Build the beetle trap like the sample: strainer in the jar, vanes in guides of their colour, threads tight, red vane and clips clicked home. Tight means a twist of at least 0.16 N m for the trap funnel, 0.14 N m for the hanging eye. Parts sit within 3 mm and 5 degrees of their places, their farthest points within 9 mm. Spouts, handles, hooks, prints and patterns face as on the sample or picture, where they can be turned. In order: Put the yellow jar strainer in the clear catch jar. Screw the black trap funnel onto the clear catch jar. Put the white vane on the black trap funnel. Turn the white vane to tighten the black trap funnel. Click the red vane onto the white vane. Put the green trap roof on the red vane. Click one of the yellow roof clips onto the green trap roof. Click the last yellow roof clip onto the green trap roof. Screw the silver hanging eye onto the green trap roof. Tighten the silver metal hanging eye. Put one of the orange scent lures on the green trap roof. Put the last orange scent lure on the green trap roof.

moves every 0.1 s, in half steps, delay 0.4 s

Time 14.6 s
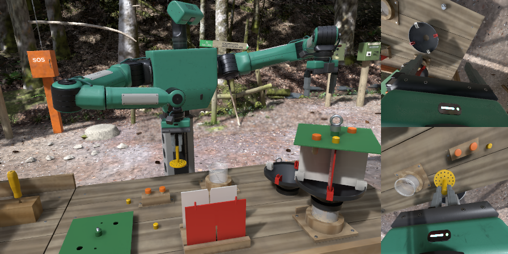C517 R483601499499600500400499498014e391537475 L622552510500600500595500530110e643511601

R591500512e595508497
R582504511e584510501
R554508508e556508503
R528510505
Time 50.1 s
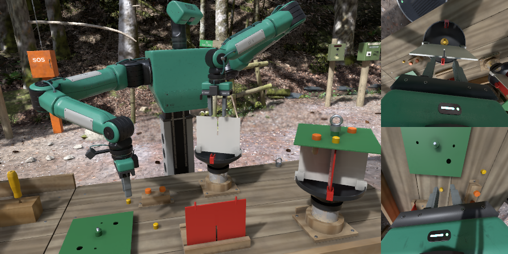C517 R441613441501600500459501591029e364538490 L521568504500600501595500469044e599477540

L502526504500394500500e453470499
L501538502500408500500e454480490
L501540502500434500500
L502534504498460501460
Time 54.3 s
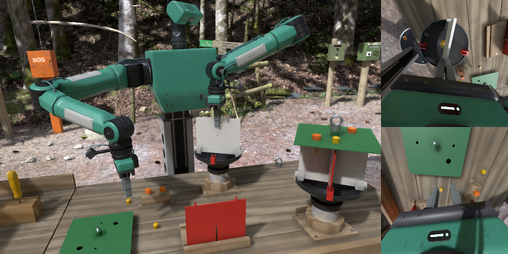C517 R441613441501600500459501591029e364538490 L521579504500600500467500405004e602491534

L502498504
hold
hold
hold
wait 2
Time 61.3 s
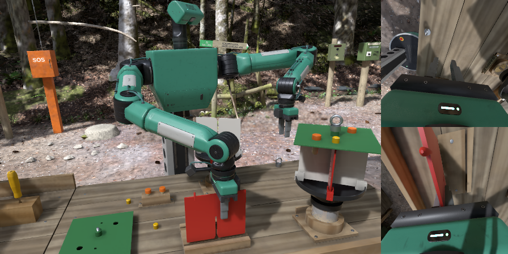C517 R517619418500600501482499598004e441547471 L596600526499600500526500403032e644519602

R499412562500474500500
R500412564501474502500
R502416567503474501500
R501418570502474499500
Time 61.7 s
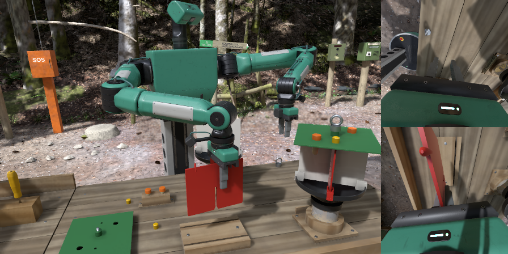C517 R517599427501600500465500594004e433537469 L596600526499600500526500403032e644519603

R502420572500476500500
R502422573500476500500
R502424578502474499500
R503428580500474500500
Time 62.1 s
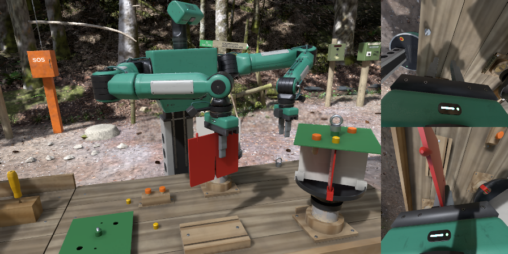C517 R518580441500600500447500585004e428527468 L596600526499600500526500403032e644519603

R504432582500474500500
R505438588501474502500
R506442592501474502500
R507450593502474499500e520468506
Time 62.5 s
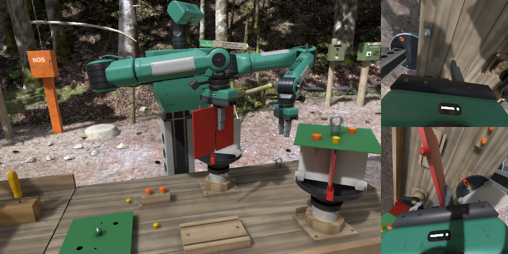C517 R518563457501600500432500573004e426519469 L596600526499600500526500403032e644519602

R507458598502472499500
R506470600500472500500
R507482602500472500500e529458511
R508500595500474500500e529460511
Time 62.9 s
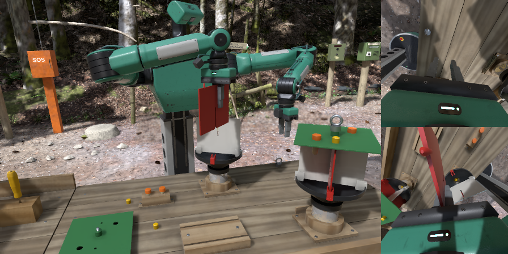C517 R520550476500600499419500559004e428512470 L596600526499600500526500403032e644519602

R507514584502480499500e529484507
R503522556502488499500e525506502
R500520524
R497514508
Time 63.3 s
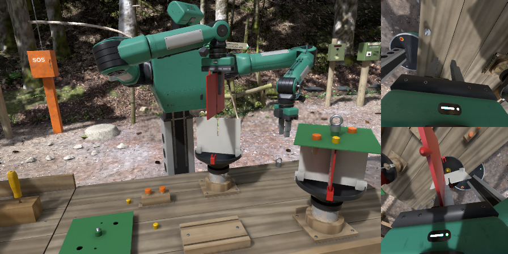C517 R521544497500600499408500540004e433505472 L596599526499600500526500403032e644519602

R497508503
hold
L497498503
hold
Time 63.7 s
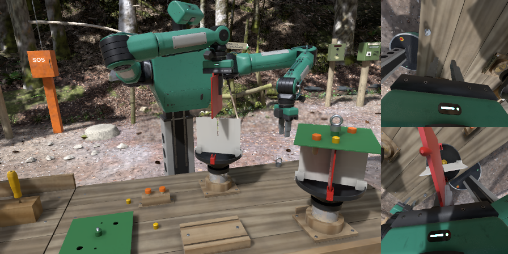C517 R523548509500600500405500531004e438503472 L596600526499600500526500403032e644519602

hold
R497506499
R497514499
R496522500
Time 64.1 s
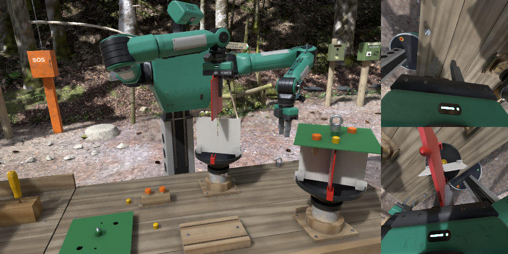C517 R523549510500600500405500531004e438504472 L596600526499600500526500403032e644519602

R496530502498500501500
R496542502
R496552502
R496556502
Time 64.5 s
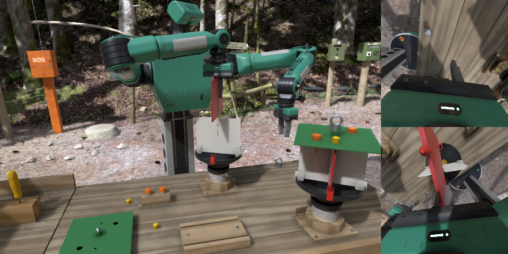C517 R523551509500600500405500531004e438505472 L596600526499600500526500403032e644519602

R496556502
R496546502
R497536503
R499526503
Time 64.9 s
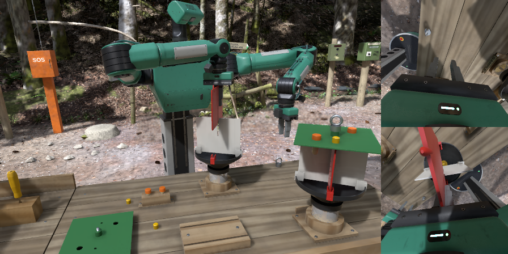C517 R523560509500600499405500531004e438510471 L596600527499600500526500403032e644519602

R496520502
hold
R496500502
hold
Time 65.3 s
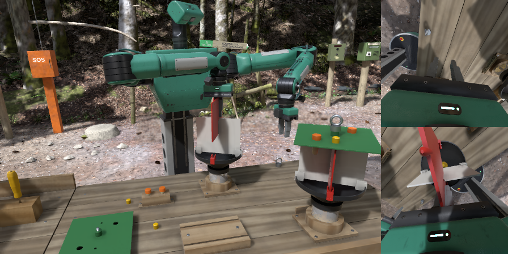C517 R523571509500600499405500531004e439516470 L596600526499600500526500403032e644519602

hold
R498510501
R498526501
R496540502
R496548502
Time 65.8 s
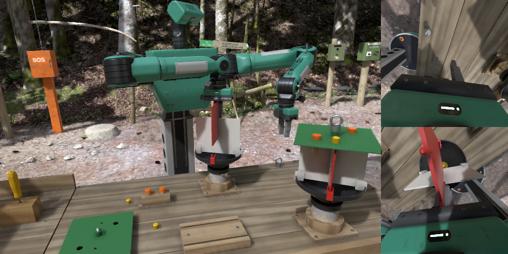C517 R523573509500600499405500531004e439518470 L596600526499600500526500403032e644519602

R496550502
R496548502
R496538502e502520499
R496532502e503514501
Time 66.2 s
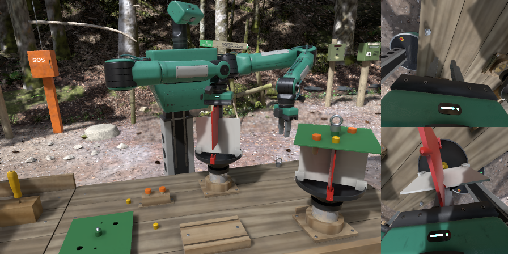C517 R523579509500600499405500531004e439521470 L596600527499600500526500403032e644519602

R498528501
R496534502
R497536499
hold
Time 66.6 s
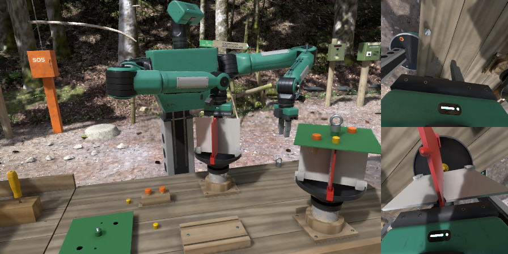C517 R523589509500600499405500531004e439527469 L596600526499600500526500403032e644519602

R496528500
R496518500
R496508500
R496502502
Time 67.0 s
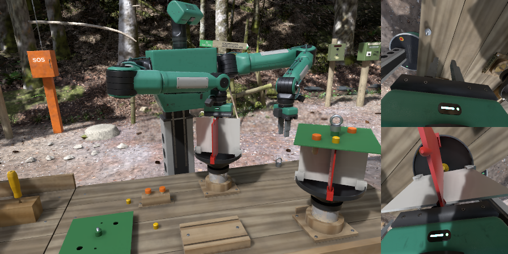C517 R523589510500600499405500531004e440526469 L595599527500600500526500403032e644519602

R496500502
hold
hold
hold
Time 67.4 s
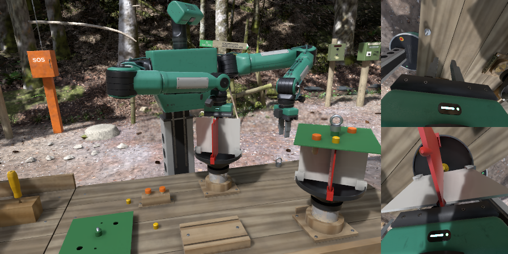C517 R523589509500600500405500531004e439526469 L596600526499600500526500403032e644519602

R496506502
R496512502
R496522502
R498532501
R497538499
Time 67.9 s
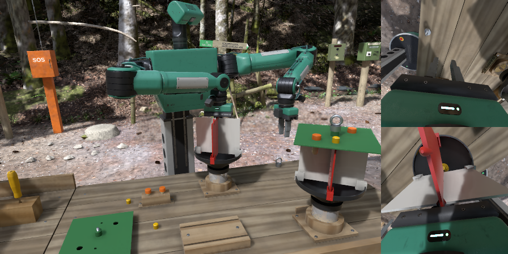C517 R523589509500600499405500531004e439526469 L596599527499600500526500403032e644519602

R496544500
R496546500
R496544500
R496534500
